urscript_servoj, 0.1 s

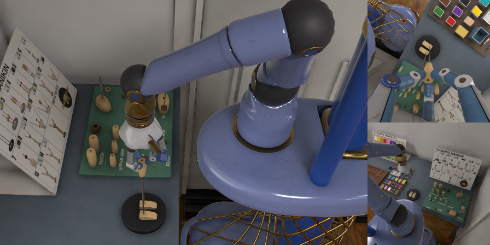R joints -92 30 -80 127 36 54 -12, 367 139 270, 0 -2 -100, 100 4 0, 12, tips 0 -14 146, 11 6 146, -13 7 146. Torso joints 590. Base. Camera 315 808 1160, -4 -66 -75, -100 1 5
servoj([-1.6019, 0.5192, -1.3900, 2.2158, 0.6254, 0.9338, -0.2141])
rq_move(233)
set_thumb([0.000, -0.014, 0.146])
set_index([0.011, 0.006, 0.146])
set_middle([-0.013, 0.007, 0.146])
set_torso([0.590])
set_base([0.000, 0.000, 0.0000])

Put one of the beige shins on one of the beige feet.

servoj([-1.5332, 0.5506, -1.3162, 2.2115, 0.6578, 0.9200, -0.2362])
rq_move(255)
set_thumb([0.000, -0.001, 0.139])
set_index([-0.001, -0.005, 0.137])
set_middle([0.000, -0.001, 0.138])
